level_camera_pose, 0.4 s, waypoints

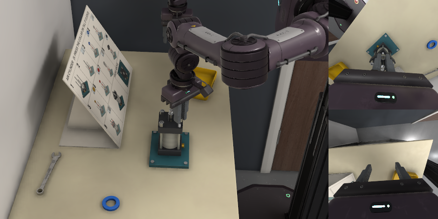R 62 1049 1631, 0 100 0, 100 0 -4, 69. L 63 978 1116, 0 100 0, -76 0 -65, 12. Base. Camera 1995, 1 65 76, 100 -2 0
R515762658500600500600500496069 L516745529500600500424500435012 B500500500

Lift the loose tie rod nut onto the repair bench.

L522743524500600500402500520000
